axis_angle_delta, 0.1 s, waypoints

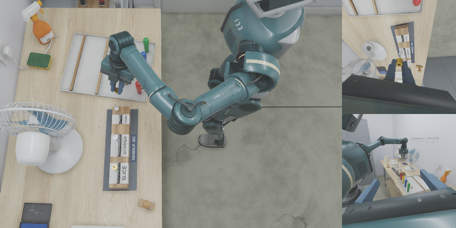R 275 -286 1283, 27 96 -7, 93 -25 27, 110. L 502 318 1183, 11 37 -92, -97 23 -2, 17. Base. Camera 267 732 2235, 3 -32 -95, -99 -17 3

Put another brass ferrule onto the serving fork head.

right position: 0.0 0.0 0.0
left position: 0.1 2.5 1.0; rotation: -0.03 0.02 -1.00 12.3; gripper: 0.0
base: 0.0 0.0 0.0
